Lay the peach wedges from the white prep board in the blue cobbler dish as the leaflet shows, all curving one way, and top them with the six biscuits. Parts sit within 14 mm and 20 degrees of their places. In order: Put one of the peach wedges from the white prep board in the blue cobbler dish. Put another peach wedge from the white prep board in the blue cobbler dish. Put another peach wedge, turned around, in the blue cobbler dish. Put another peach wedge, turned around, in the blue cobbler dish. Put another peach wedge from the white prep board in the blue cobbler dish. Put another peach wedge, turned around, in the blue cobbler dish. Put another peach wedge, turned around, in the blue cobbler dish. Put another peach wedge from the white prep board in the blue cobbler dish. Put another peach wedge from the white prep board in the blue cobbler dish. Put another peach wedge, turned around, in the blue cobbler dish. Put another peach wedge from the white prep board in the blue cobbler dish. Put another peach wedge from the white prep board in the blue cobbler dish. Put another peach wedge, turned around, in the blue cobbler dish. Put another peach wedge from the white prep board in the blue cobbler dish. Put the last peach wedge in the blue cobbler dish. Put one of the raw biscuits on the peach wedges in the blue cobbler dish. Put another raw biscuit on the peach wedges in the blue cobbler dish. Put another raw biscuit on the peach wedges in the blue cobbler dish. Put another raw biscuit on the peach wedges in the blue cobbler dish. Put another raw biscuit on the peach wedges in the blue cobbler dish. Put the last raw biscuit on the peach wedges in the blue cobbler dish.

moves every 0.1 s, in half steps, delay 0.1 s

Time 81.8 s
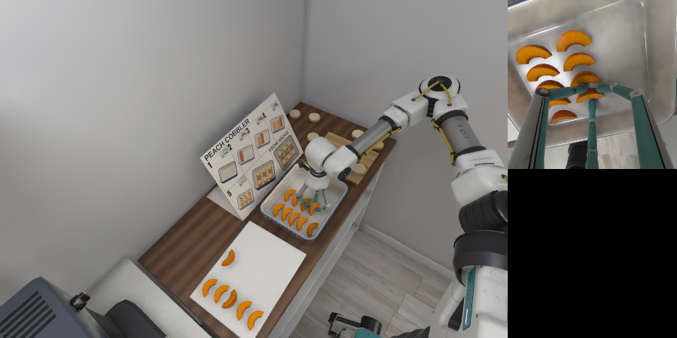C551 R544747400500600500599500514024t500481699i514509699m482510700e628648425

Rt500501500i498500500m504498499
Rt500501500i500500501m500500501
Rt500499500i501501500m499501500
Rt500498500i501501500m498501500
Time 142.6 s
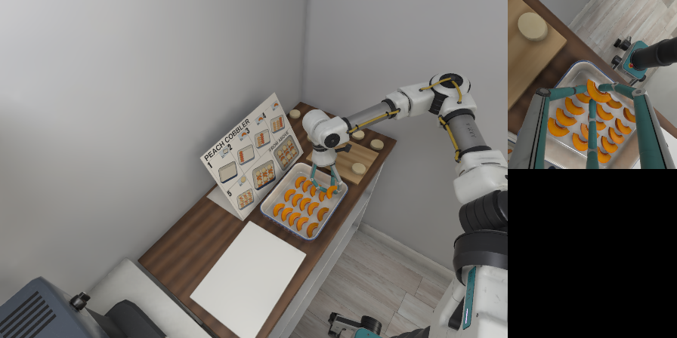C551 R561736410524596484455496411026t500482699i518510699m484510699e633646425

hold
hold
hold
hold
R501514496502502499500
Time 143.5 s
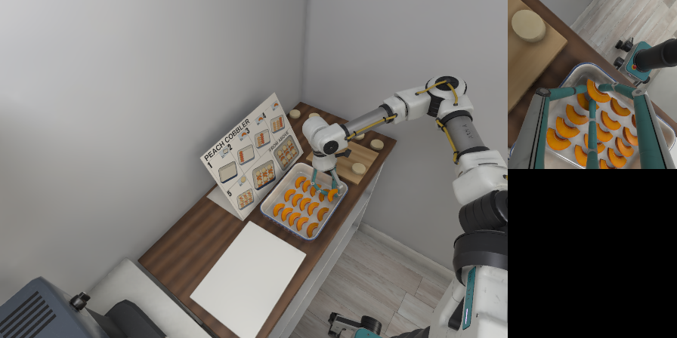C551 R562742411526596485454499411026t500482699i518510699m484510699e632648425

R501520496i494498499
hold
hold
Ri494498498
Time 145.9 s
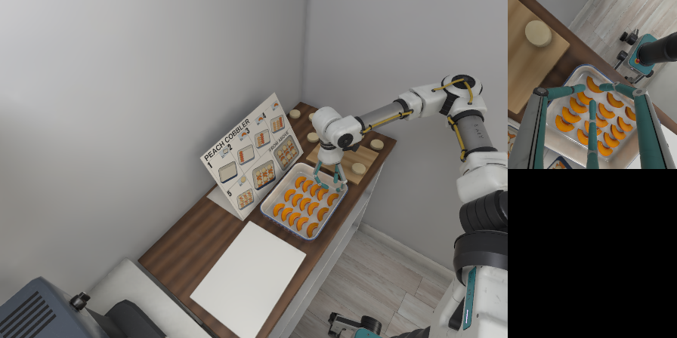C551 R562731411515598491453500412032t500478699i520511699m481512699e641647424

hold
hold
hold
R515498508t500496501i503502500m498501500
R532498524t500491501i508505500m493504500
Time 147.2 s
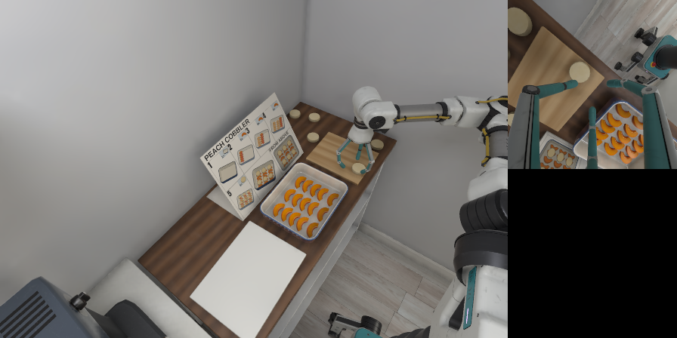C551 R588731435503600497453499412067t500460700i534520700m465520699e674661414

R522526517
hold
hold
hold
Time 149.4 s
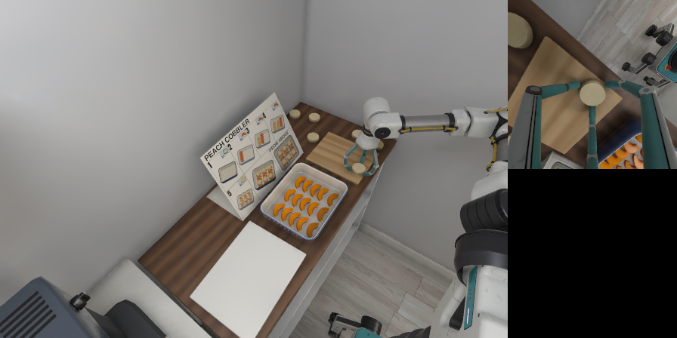C551 R594745442500600500453500412056t500466700i530517700m470517700e681665409

Rt500505500i495498500m504497500
Rt500503499i496498499m503498499
Rt500506498i491495497m509495497
Rt500510497i486492496m515492496
R499488496t500511497i486491496m515491496
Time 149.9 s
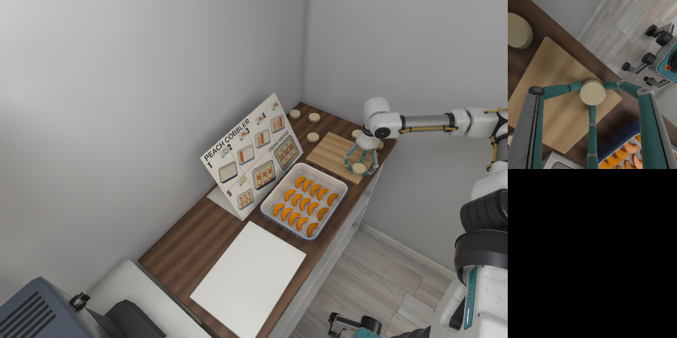C551 R594745442500600500453500412049t500470699i527516700m472516699e681665409

R498472494
R484448482
R463422459500502500500t500510498
R436414431
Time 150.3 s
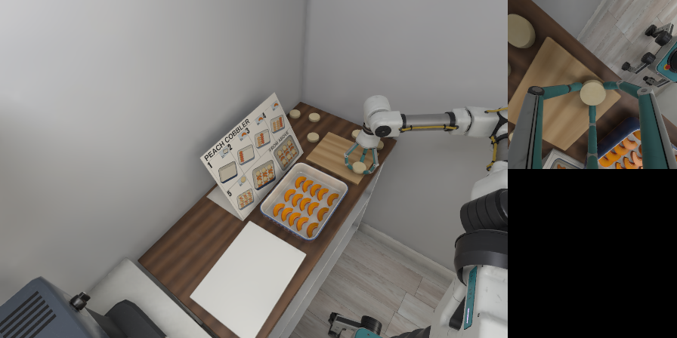C551 R594742441500600501453500412048t500471699i527515699m473516699e681665409

R413428409
R397452393
R389474387498502501500
R386488382
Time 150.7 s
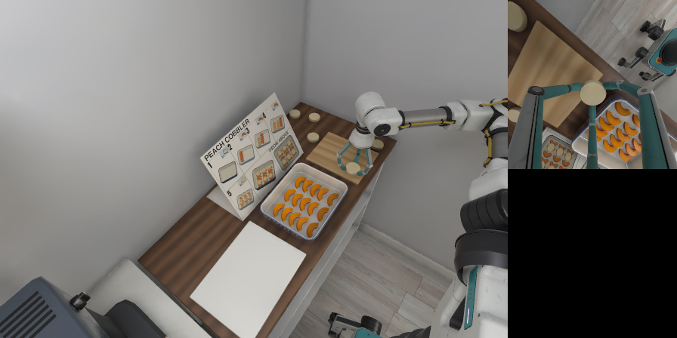C551 R582731429500600501452501412048t500471699i527515699m473516699e673660414

R386494382498502501500
R385496380498502501500
R387498379498504501500
R385498380e358436521
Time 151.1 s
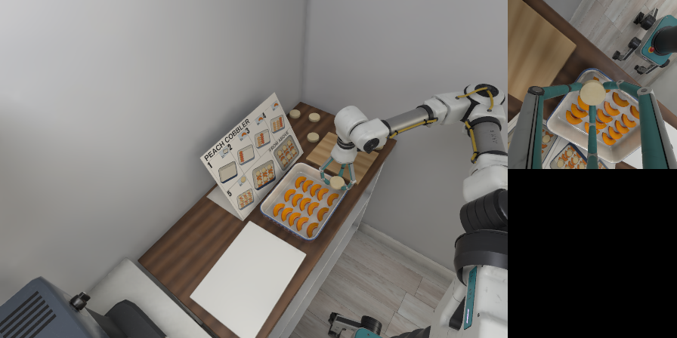C551 R564730411500600501451501413048t500471699i527515699m473516699e654653422

R385498380e349434511
R391502386e350440501
R400510394500502500500e358462494
R420520413e387482492
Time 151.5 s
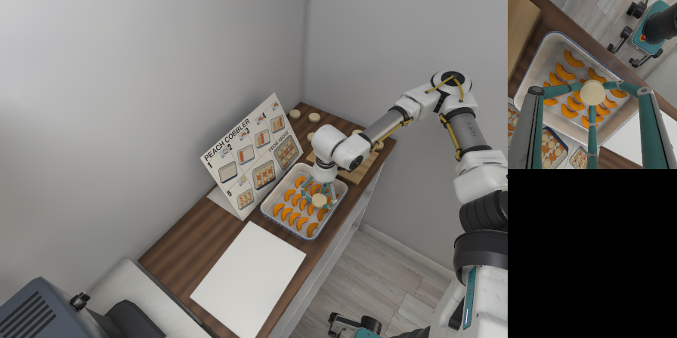C551 R545730393500600500450500413048t500471699i527515699m473516699e629643425

R444528439e421498492
R471526465e462504497
hold
hold
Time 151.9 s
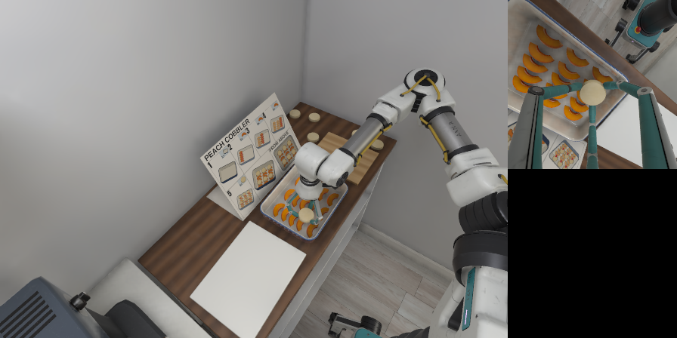C551 R534734382501600500449501414048t500471699i527515699m473516699e613640423

R501500496499500502500
hold
hold
hold
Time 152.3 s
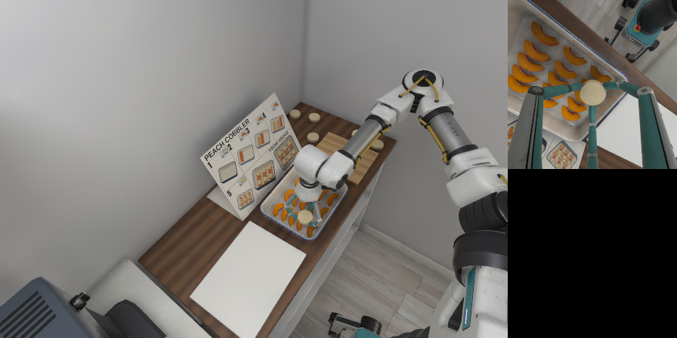C551 R534735381500600500449500414048t500471699i527515699m473516699e613640423

R499512498
R499528498
R499536498
R499534498
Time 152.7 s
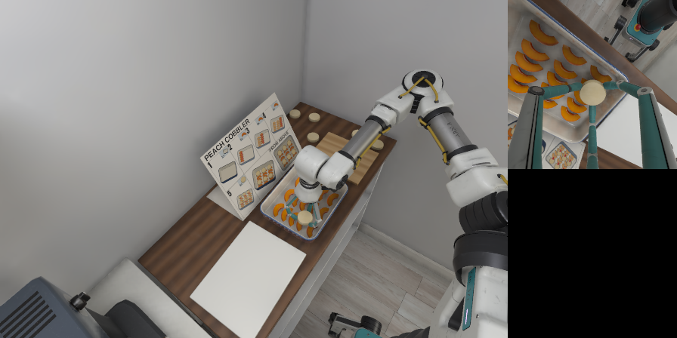C551 R534736381499600500449499414048t500471699i527515699m473516699e612641423

R501526498
R501518498
Ri485492496m514493496
hold
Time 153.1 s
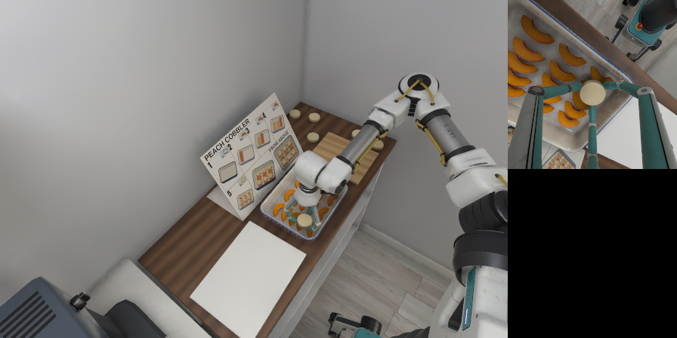C551 R534742381500600500449499414048t500471699i527515699m473516699e612644423

hold
hold
Rt500507498i489494497m511494497
Rt500502499i496498499m504498499
Rt500499500i501500500m499500500
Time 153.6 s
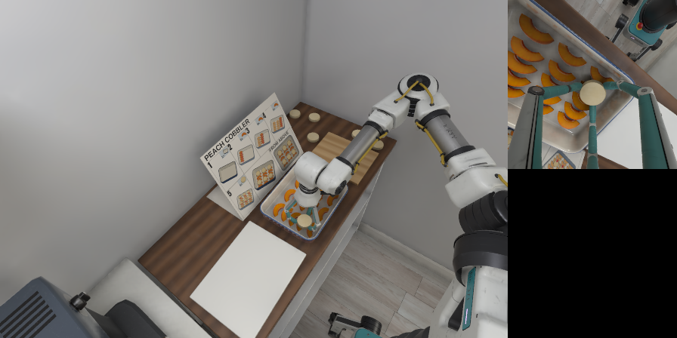C551 R534743381499600500449499414048t500470699i527515699m473516699e612644423

Rt500499500i501501500m499501500
Rt500498500i502501500m498501500
Rt500498500i502501500m498501500
Rt500495500i504502500m496502500
Rt500495501i504502500
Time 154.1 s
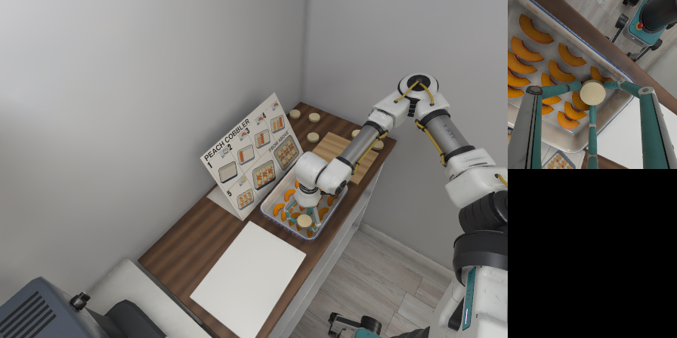C551 R534743381499600500449499414053t500468699i529517699m471517699e612644423

hold
hold
R501496498t500499500
R502480501
R503460512502502499500
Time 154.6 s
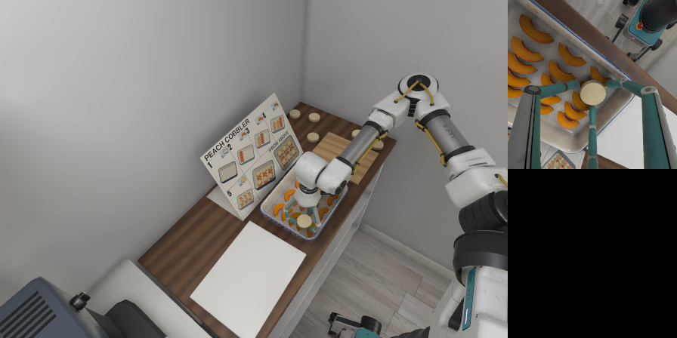C551 R534743381499600500449499414062t500463700i533519699m468519699e612644423

R510438549502506499500
R517426593500510500500e574480505
R526436636500518500500
R533456659500522500500
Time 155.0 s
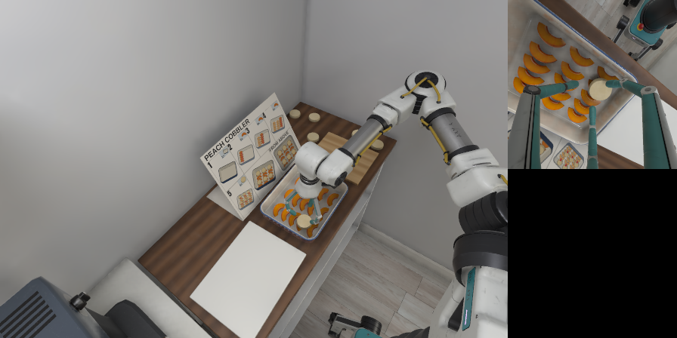C551 R535735388500600500447500415062t500462699i533519699m468519699e617642424

R534476671500526500500
R535488675502530499500e565518502
R536494677502532499500e548516500
R536496679502532499500e535514500
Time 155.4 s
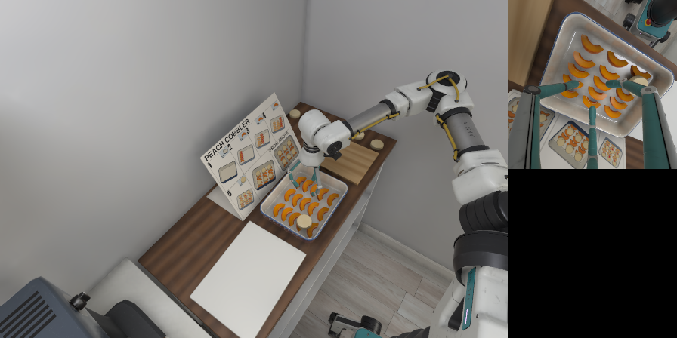C551 R540730414499600499436499423062t500462699i533519699m468519699e631644425

R536498679502532499500e523510500
R536498679502534499500
R536498677502534499500
R536496677502532499500
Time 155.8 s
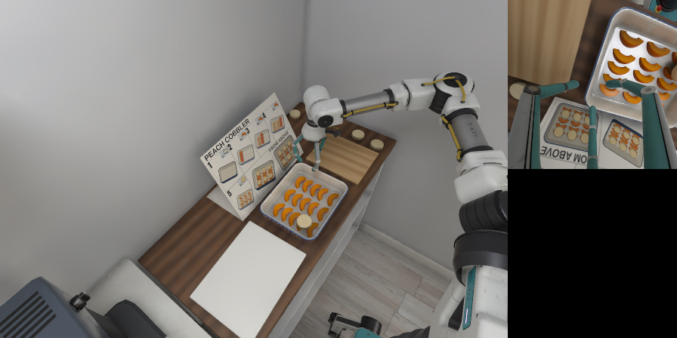C551 R544730439499600499425499433062t500462699i533519699m468519699e635645425

R536496677502530499500e455504503
R535500675504530499500e436502502
R531512662504526501500e425504499
R527526640504522501500
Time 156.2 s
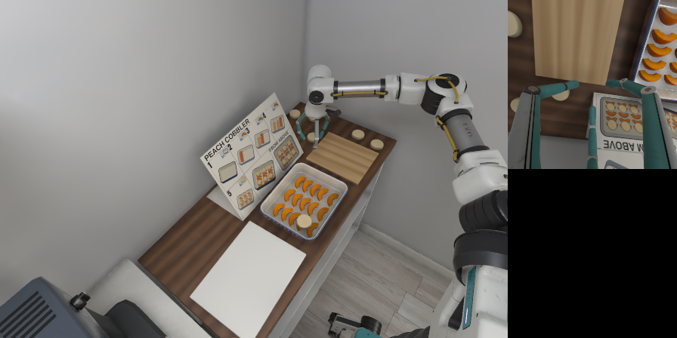C551 R550730472500600499414499449062t500462699i533519699m468519699e629646425

R521536598504516501500
R513538557504512501500
R507528523
hold
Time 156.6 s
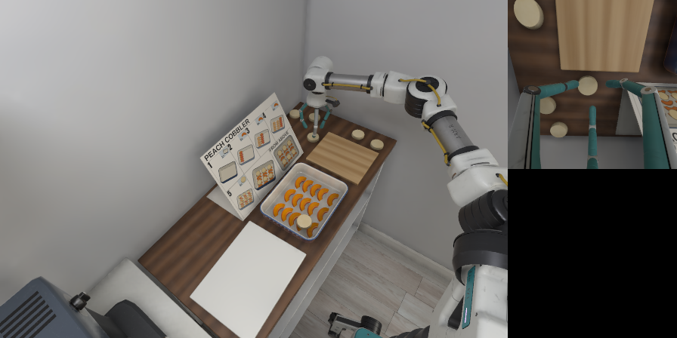C551 R554735490500600499409499459062t500462699i533519699m468519699e619648425

hold
hold
R501498496
hold
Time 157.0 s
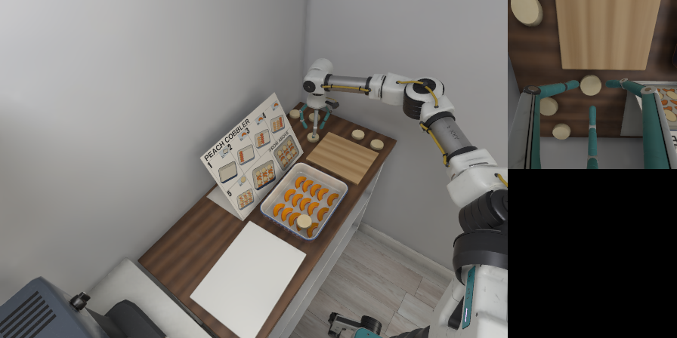C551 R554738492499600500408500460062t500462699i533519699m468519699e618649425

R501500496t500498500i502501500m497501500
R501510498
R504524499
R504538499
R504544501
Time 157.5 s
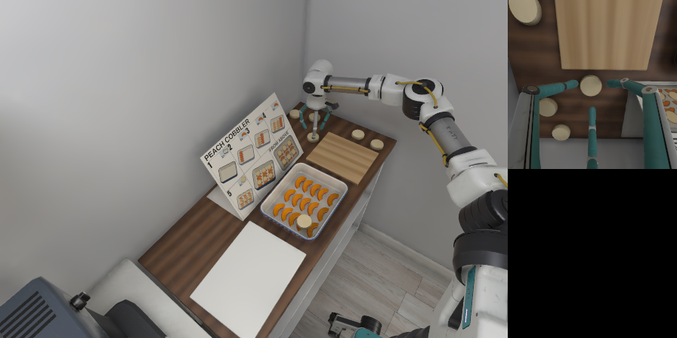C551 R554739492499600501408500460066t500461699i534519699m466520699e618650425

R504542499500500500500
R504536499
R503526497
R503516497
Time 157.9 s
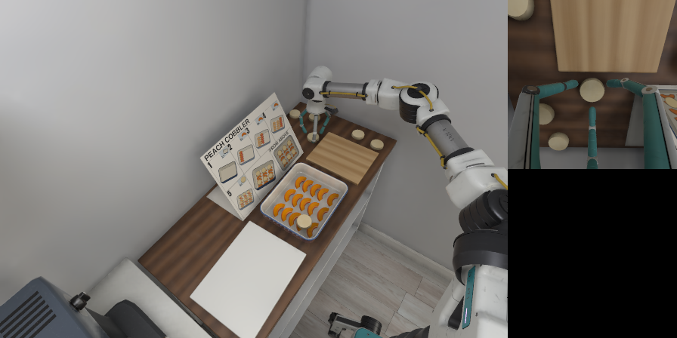C551 R554746493500600500408500460067t500460699i534519699m465520699e616653425

hold
hold
R501498496
hold
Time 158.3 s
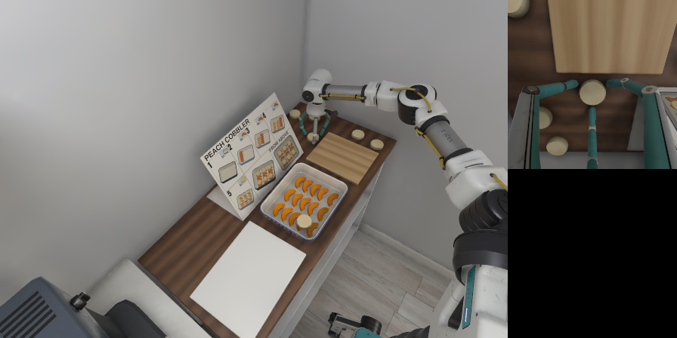C551 R554749493500600500408500460067t500460699i534519699m465520699e616654425

hold
hold
hold
hold
R502494493
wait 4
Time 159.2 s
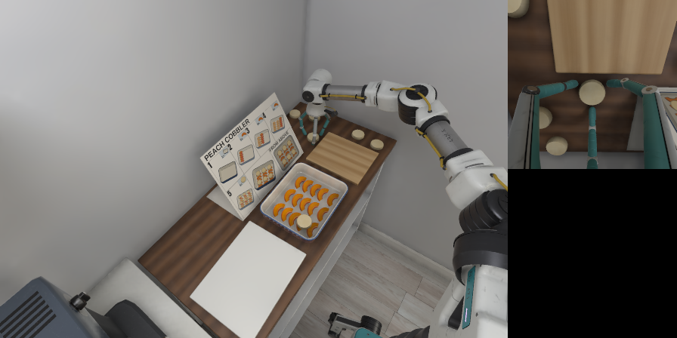C551 R554749493500600500408500460067t500460699i534519699m465520699e616654425

Rt500505500i496498500m504498500
hold
Rt500505500i496498500
Rt500505500i496498500m504498500
Rt500505500i496498500m504498500
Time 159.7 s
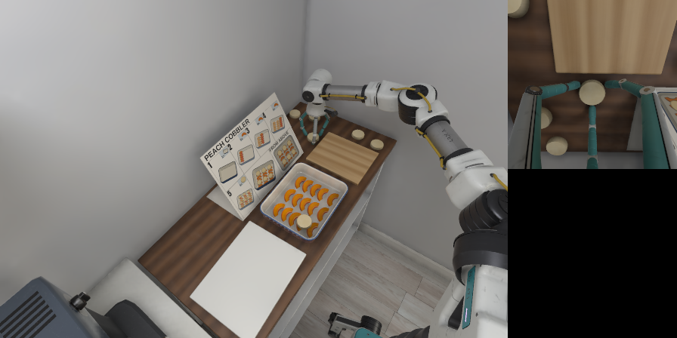C551 R554749492500600500408500460058t500466699i531517699m469518699e616654425

Rt500505500i496498500m504498500
Rt500505500i496498500m504498500
Rt500501500i499500500m500499500
Rt500504499i494497499m505496499
Rt500508497i489493497m511493497
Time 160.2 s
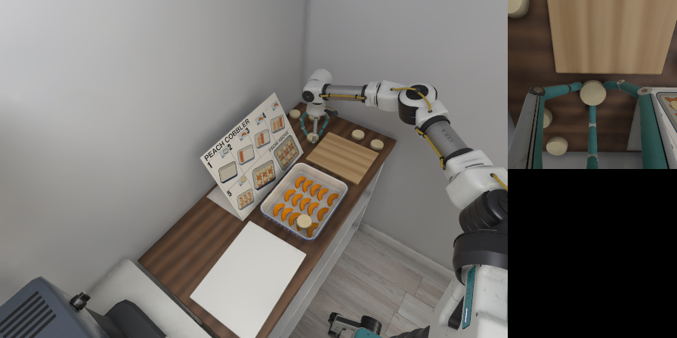C551 R554749493500600500408500460050t500470700i527516700m472517699e616654425

Rt500511497i486491496m515492496
hold
R503488495
R502472493
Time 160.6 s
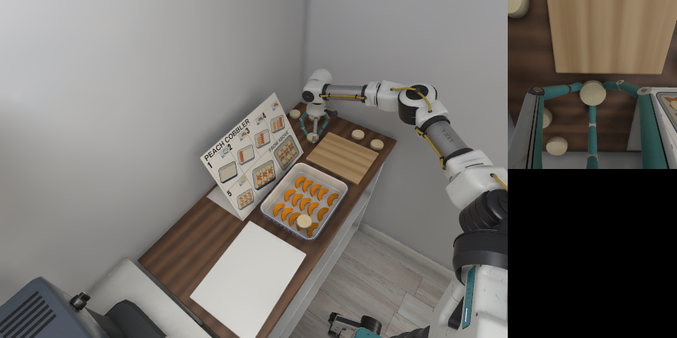C551 R554749493500600500408500460048t500471699i526515699m473516699e616654425

R500442479e511474501
R497408455
R495396420
R493406385
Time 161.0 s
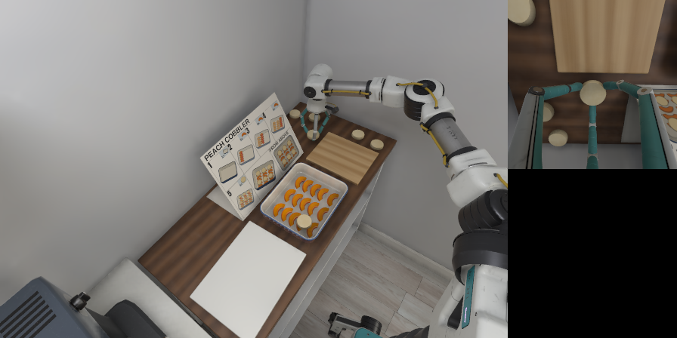C551 R554740489499600500408500460048t500471699i526515699m473516699e619650425

R490434359
R488460345e570490496
R485480337
R486490333498500499500
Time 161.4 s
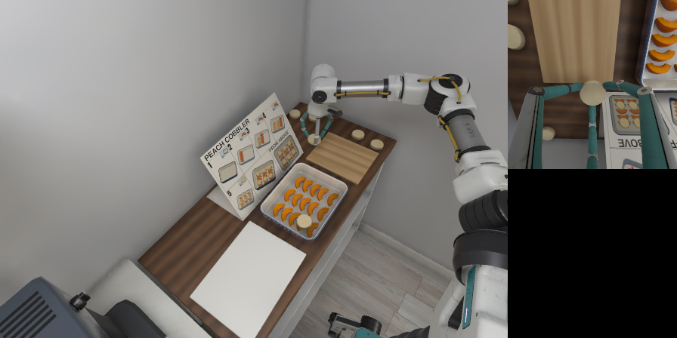C551 R552730471499600501408500460048t500471699i526515699m473516699e633646425

R486494331
R486496331
R486496333i486493496m513491497e514498498
R486498333e502496499
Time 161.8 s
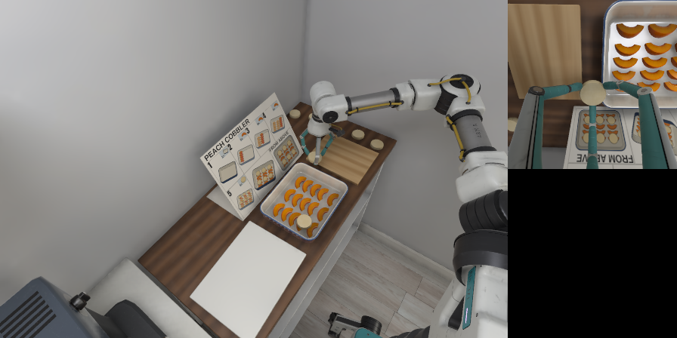C551 R550729442500600501408500460048t500471699i526515699m473516699e640646424

R486498333e492492500
R486498333e482490501
R486502339m515493496e471490502
R487512351e463490503
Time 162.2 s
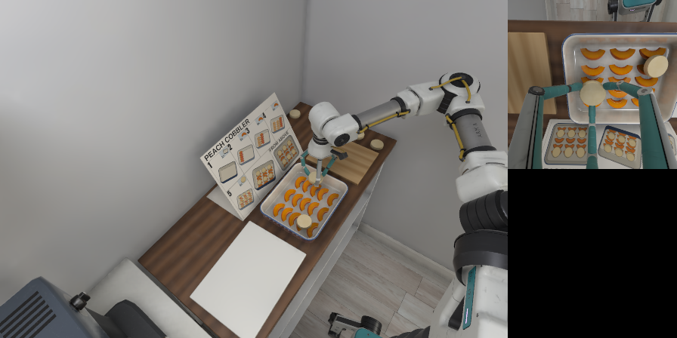C551 R547729416500600501408500460047t500471699i525516699m472515699e639645424

R491522379e465492502
R494528416e471502502
R498526451e486508502
Re496508501
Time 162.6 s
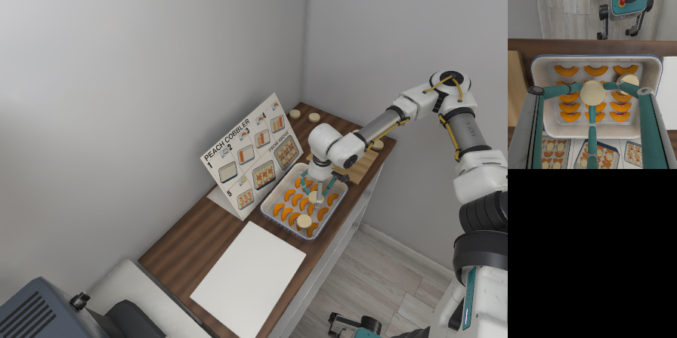C551 R546733398500600501408500460047t500471699i526515699m473516699e632643425

hold
hold
hold
hold
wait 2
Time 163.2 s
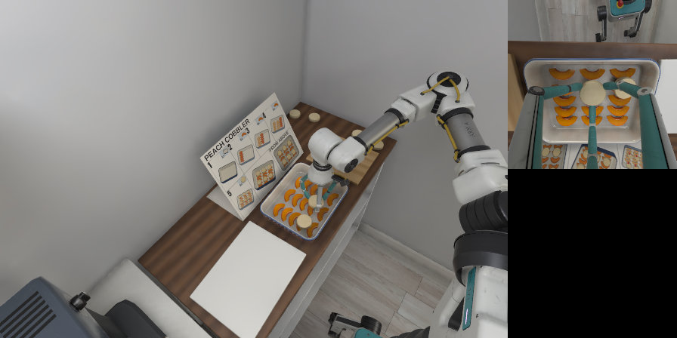C551 R546735397500600500408500460047t500471699i526515699m473516699e631644425

R500498500
hold
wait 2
R499512498
R499528498i487492496
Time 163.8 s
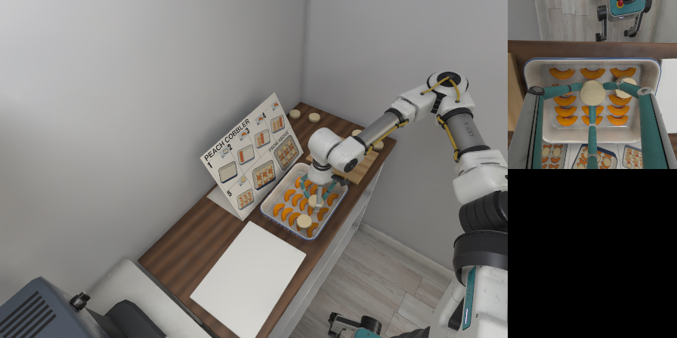C551 R545735397500600500408500460047t500471699i526515699m473516699e631644425

R502536499
R501536498
R501526498
R501518498
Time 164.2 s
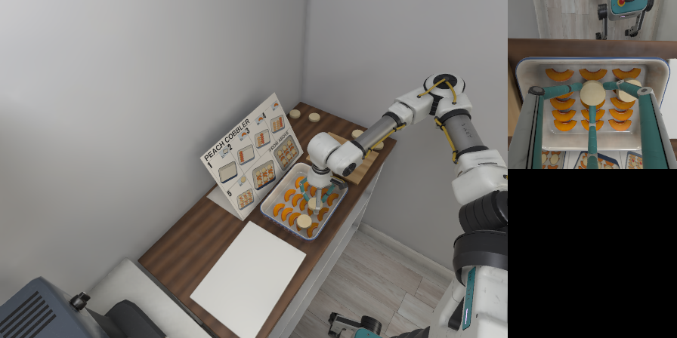C551 R545740397500600500408500460047t500471699i526515699m473516699e630646425

hold
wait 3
Rt500505499i493496498m507496498
Rt500501500i500500501m500500501
Rt500499500i501500500m499500500
